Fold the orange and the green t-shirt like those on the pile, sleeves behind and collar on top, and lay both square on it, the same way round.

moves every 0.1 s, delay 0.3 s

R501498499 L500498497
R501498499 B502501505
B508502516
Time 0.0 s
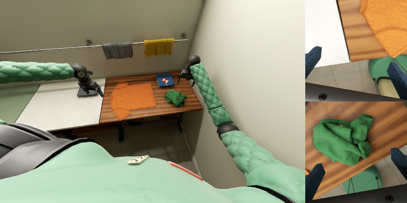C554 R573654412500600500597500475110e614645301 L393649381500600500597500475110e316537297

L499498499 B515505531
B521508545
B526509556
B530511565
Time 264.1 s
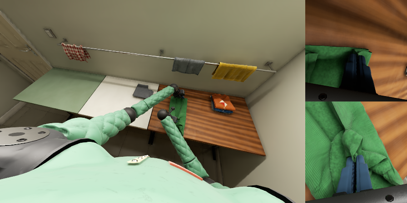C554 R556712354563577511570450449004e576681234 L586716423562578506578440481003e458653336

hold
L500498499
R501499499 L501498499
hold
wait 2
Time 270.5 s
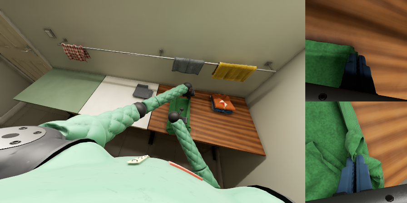C554 R572708350559579518578450462004e584681223 L601712419541591511590462478003e475645341

R482504504501504500500 L484503503499500493500
R482504503501504500500 L483502503499500493500
R484504503501504499500 L484503502499500493500
R485504503501503499500 L485504502499500494500
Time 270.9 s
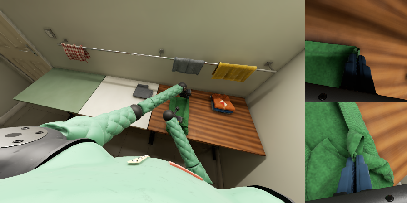C554 R564710352561578514574450455003e576682227 L596713421551585508585451479003e468649339

R489503502501502500500 L488502503499500495500
R492502501501502500500 L492502501499500497500
R495501500 L494501500499500498500
R498500499
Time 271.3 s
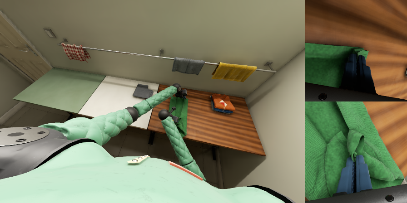C554 R557712353563577511571450451003e570682230 L589715422559580507580443480003e462652336

hold
hold
L499499499
Le503495505
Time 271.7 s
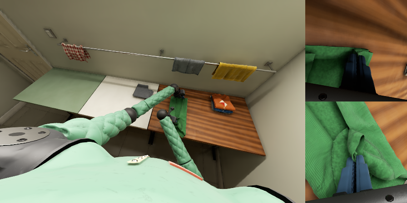C554 R555713354563577511570450449003e567682231 L587716423562578506578440481003e460653336

hold
hold
R500499499
hold
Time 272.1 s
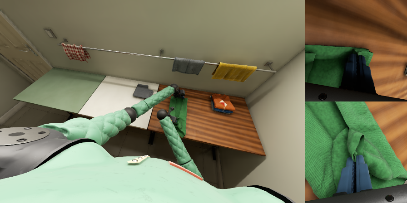C554 R555713354563577511570450449003e567682231 L586716423562578506578440481003e459653336

hold
R498500499499501499500e493500506 L499499499500500499500
R496501500498501498500e486500506 L497500500500500498500
R494502500497500496500e482500507 L494501500500500497500
R492503500497500495500e482500508 L493502500499500497500
R493503500497500495500e482500507 L494502501499500497500
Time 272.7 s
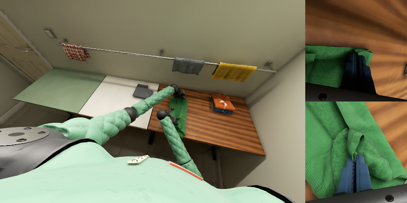C554 R555713354563577510570449449003e566683231 L586716423562578506577440481003e459653336

R495502500498500497510e483500505 L497500500500500498510
R498500499499500498506e485499502 L499498499500500499507
R499497499500500499508e486499501 L500496499500500500513
R500496499e487499500 L501496499
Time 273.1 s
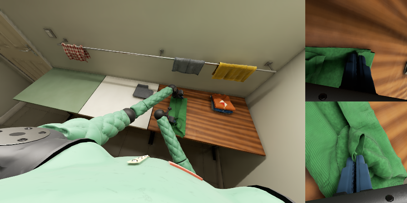C554 R552715354568573506566443452003e559683232 L584717424566575505575436482003e457654335

R501497499500500500505e487500500 L501496498500500500509
R499497500e486499501 L499497499
R497498501e485499502 L496498500
R498499500
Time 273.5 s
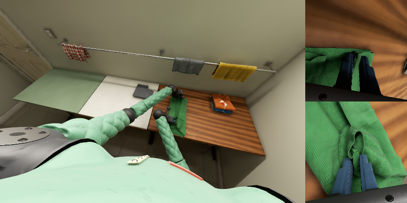C554 R552715354569572506565441452013e553682231 L584717424566575505574436482018e457654335

hold
hold
hold
hold
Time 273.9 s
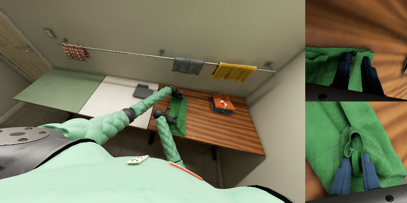C554 R551714355569572506565441452018e548682230 L583716424566575505574436482018e456654335

hold
hold
hold
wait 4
L499498499
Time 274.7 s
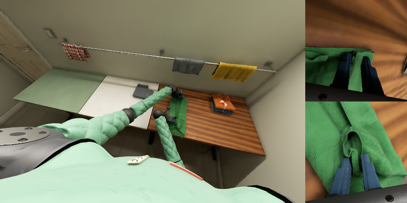C554 R551715355569572506565441452018e548682230 L583716424566575505574436482018e456654335

R496498500 L497498500
R491498502501499501500 L493498500500501501500
R486498503 L489497501501502501500
R485497504501498501500 L485497503501503501503
R487497504501498502500 L484497503501503502500
R490497503501498502503 L486496503501503503500
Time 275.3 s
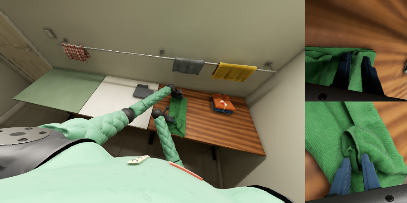C554 R548714356569572507566442452018e547682231 L581716424565575504575436481018e455654335

R495495502501497503500 L488496502501505503500
R500493502501496504504 L489495501501506503500
R504490502501495505500 L490493500501508505500
R504488503501494507500 L490492500502510506503
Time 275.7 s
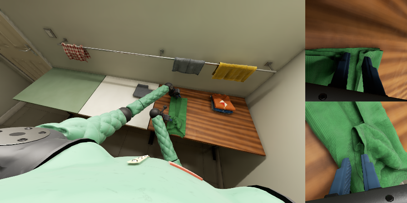C554 R543713357567574510569444454020e544682232 L575715426563577502575439476021e451653337

R505486504501492508500 L489491500503512506500
R506485504500491508503 L489491500503514507500
R507485505500491508500 L490490500504515508500
R507485506501490508500 L491490500504515508503
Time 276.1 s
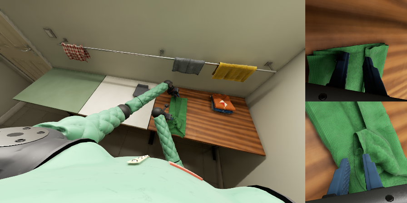C554 R544709359559580516577451459022e546682230 L570713427558582496576445465024e448650341

R507487506500490508500 L492492499504515508500
R508489506500490507503 L493493499504515507500
R508491507500490506500 L494493499503515507500
R508494507499490505500 L495495499503514507500
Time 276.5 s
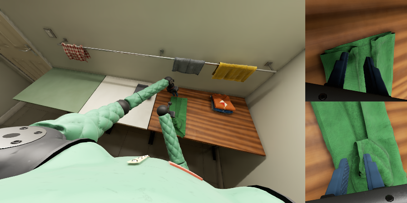C554 R547703362546586524588461471025e551682228 L565710427547588490571456446027e447645347

R510496508499489504500e521499511 L497497500504513506500
R511497510499488503500 L497498500505514505503
R513498512498488503500 L498498500505514504500
R515499514498487502503 L498499499505515504500
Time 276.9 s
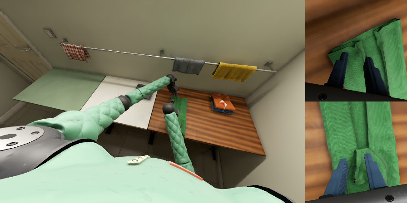C554 R550701365534589529594469486028e556683229 L563708427535593486561466429027e449640352

R516499515497487502500 L497498499506515504500
R518498517497486503500 L497498500507516503500
R518499518496485503500 L497499500508516503500
R519499519496485502500 L498499499508516503503e505491508
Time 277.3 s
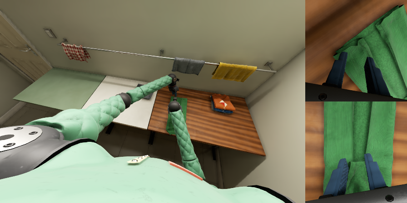C554 R556701371525591532596472505030e566682233 L562708428526596487546476414030e450636355

R520498520496485502500 L498498500508516503500
R520498520496485502500 L497498500508516503500
R519498521496485502503 L497499499507516502500
R517499520496485502500 L498499500507515502500
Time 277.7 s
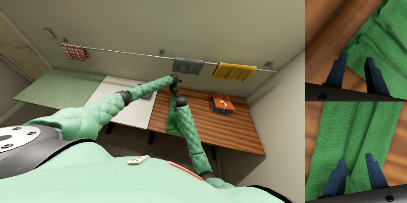C554 R564701379515594531593477527031e578680241 L560708428519598492524488404033e449633357

R517498519496486501500 L498498500507514502500
R517497519496486501500 L498498499506514501500
R514498518497487501500 L498499500506512501500
R512498517497488501500 L498499500505511501500
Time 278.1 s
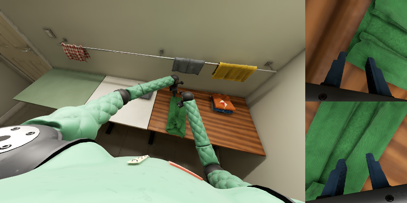C554 R572701388505596527585482549034e589677250 L559709428515599500501499400033e447631359

R510499515497489501500 L498499499504509501500
R510500515497489501500 L498499500504507501500
R509502516497488501500 L498499500503505501500
R509503516497488501500 L499499500501504501500
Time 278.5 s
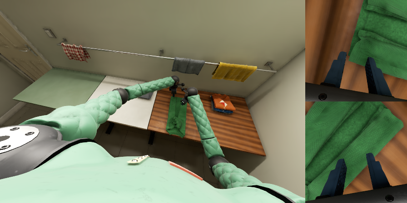C554 R578700396499598522575486565034e597672260 L559709428513599505483507402033e445630360

R510504517497488500500 L499500499
R509505517497488500500 L499500499500501500500
R509506516497488500500 L498501500499501500500
R508507515498489500500 L499501500498500501500
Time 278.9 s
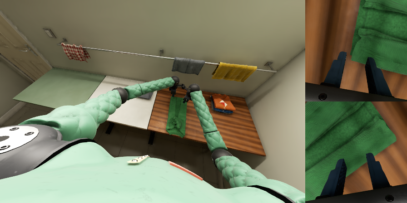C554 R583702403494598517562490578034e602667268 L559709428512599507476510403033e445629360

R508507516498489500500 L499501500498500501500
R507507515498490500500 L499501500498500500500
R507507514498490500500 L499501500497500500500
R506507512498491500500 L499502500497500501500
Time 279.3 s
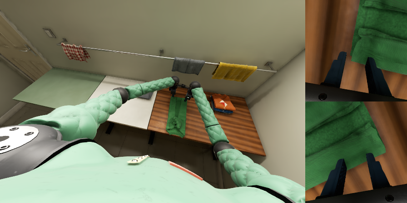C554 R587706410492599511547494588034e606662277 L558710429511599505475508403033e446629360

R506506511498492500500 L499501500498500501500
R505505511498493500500 L499501499498500500500
R503504508499494500500 L499500500498499500500
R502503506499495500500 L499500500498499500500
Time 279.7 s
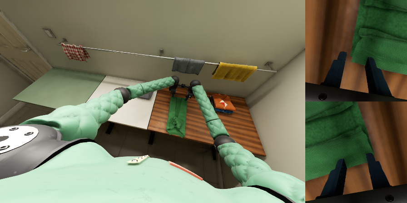C554 R590710417490599506534498594034e607657285 L558712429511599501475504403033e448629360

R502502504499496500500 L499499500498500500500
R501500503
L499499499
hold
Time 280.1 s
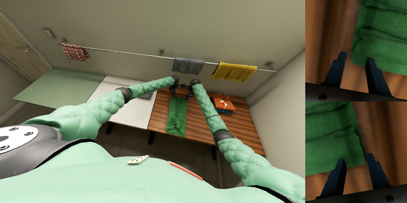C554 R592713420490599503526500597034e607653291 L558713429510599498476501403033e450629360

hold
hold
hold
hold
R498498499
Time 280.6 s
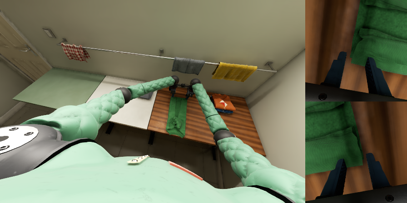C554 R592713421490599503525500597034e607652292 L558713429510599497476500403033e450629360

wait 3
R499501499 L499500499
R499504500499500500497 L499503499499500501497
R499507500498500500500 L499508500498500501500
R500509501497500500500 L500510500497500500500
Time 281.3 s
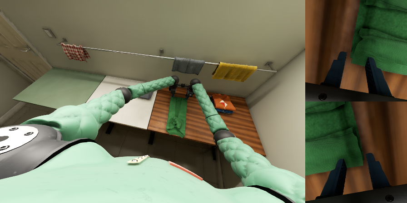C554 R592713421490599503525500597034e607653292 L558713429510599497476500403033e450629360

R500512500497500501500 L500511499497500500500
R500511500497500501497 L499510500497500501500
R500508500 L498508500498500501500
R499504501499500500500 L499505499499500500500
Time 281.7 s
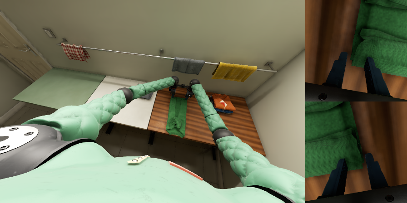C554 R592717421489599500525503597031e606652294 L558717430510599494476497403030e454629359

R499501500 L499502499499500500497
R499500499500500500495
R498501498 L499500498500500500495
R498501497500500500494 L498500497501500500491
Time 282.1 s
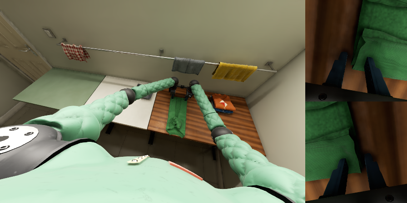C554 R592721422488599496525507597029e604651297 L558721430509599491476493403030e457629358

R498500497 L498501497
R498501496500500500495 L498501497500500500495
L498500496500500500500
R499501496500500500496 L498501496500500500496
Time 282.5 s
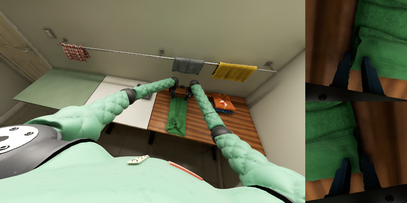C554 R592721422488599496525507597018e604651297 L558721430508599490476493403019e458630359

R498501495 L498501496
R498501495500500500497 L498501496500500500497
R498501496 L498501495
R498501496 L498501496
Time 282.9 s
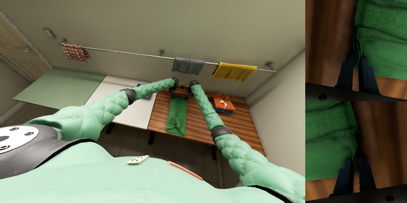C554 R592721421488599496524507597010e604651297 L558721429508599490476493403010e457630358

L498501497
hold
hold
hold
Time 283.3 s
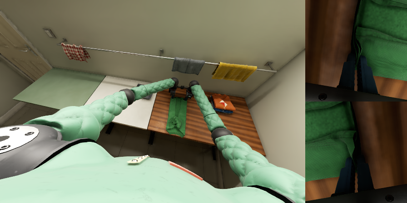C554 R592721420488599496524507597006e605652295 L558721428508599490476493403006e456630358

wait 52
R499496497504500499500 L498496497504500499500e500498501
R499490497508500498500 L498490496508500498500
R499486495509500497500 L498485496509500498500
R498482494509500498500 L498482495509500498495
R497481492509500498495 L497480493509500497500
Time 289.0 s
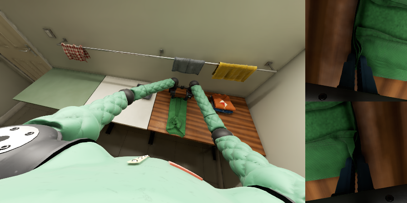C554 R591720419488599498524505597005e605653293 L558720427509599492476495403005e454630358

R497480491509500498500 L497480491509500497500
R496480488508500498500e503508484 L497479488508500498500
R496479485508500498500 L496479485508500498500
R496479482508500498500 L495479482508500498500
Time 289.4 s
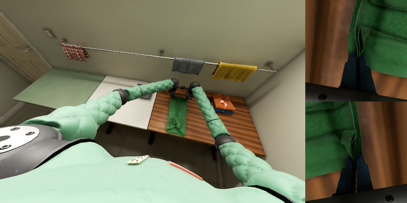C554 R591714417492599511524491597004e609657284 L557714425512599506476509403003e443631358

R494478478508500498500 L494479479508500498500
R493478474508500498500 L494479474507500498500
R493480471507500499500 L493480471507500498500
R492482468507500499500 L492481468507500499500e481501496
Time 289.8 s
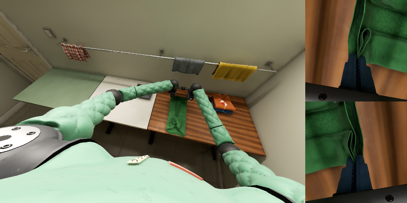C554 R590705411495597523524479595003e613661273 L556705419515597518477521405003e433631358

R491483464507500498500 L491482465507500499500e481501495
R489484462506500498500 L490484462507500498500
R489486460506500498500e504506465 L490487460506500498500
R489489457507499498500e503506460 L490489458506500499500
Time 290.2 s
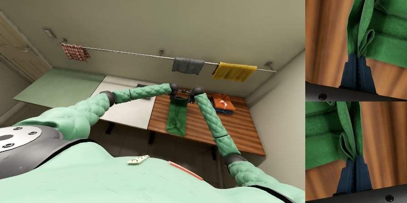C554 R587696399498594534524467592003e618664259 L553696408518594529477533408003e422632356

R489492456507500499500 L490491457507500499500
R489495457506500499500 L490494457506500499500
R490497458505500498500 L490498457506500499500
R490500459505500498500 L489501459506500498500
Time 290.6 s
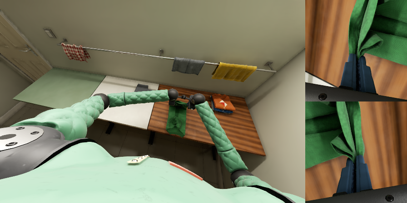C554 R582691382500590543522457588003e620667241 L549691391520590538478542412003e413635352

R489503460506500499500e499501459 L490503460505500498500
R489506460506500499500e497500458 L490505461505500499500
R490508463505500499500e497498460 L491508463505500499500
R492510467505500499500e497496465 L492510468505500499500
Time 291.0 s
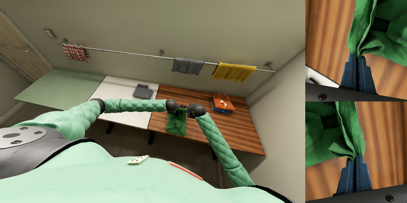C554 R578690365502586551521450584003e623667222 L544690373522586546479550416003e406640346

R492513469504500499500e497496466 L492513470505500499500
R493514473504500499500e496497470 L493515473505500499500
R493515477504500499500 L494515477504500499500
R494516480504500499500 L495516480504500499500
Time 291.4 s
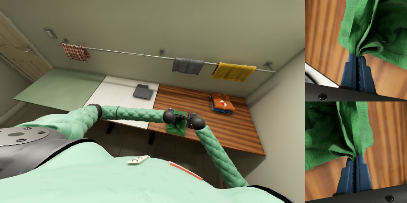C554 R574693349504582558520443580003e622666203 L541693358524582552480557420003e402645339

R495516483504500499500 L495516483504500499500e498506491
R496516487504500499500 L496516487503500499500
R497516490503500499500 L497516490503500499500
R498515493503500499500 L498514493
